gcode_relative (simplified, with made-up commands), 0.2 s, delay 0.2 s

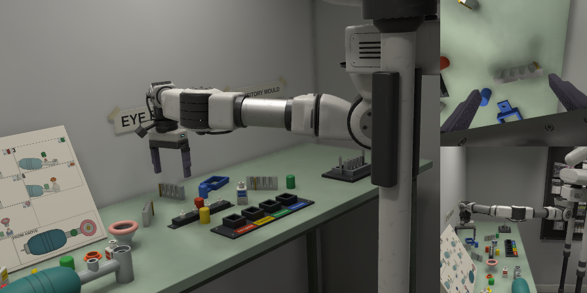R 894 16 82, -2 -1 -100, 99 17 -2, 106. Base. Camera -300 870 485, 73 -64 -23, -67 -74 -8

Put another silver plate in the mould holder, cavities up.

G91 G1 X0.3 Y0.4 Z0.1
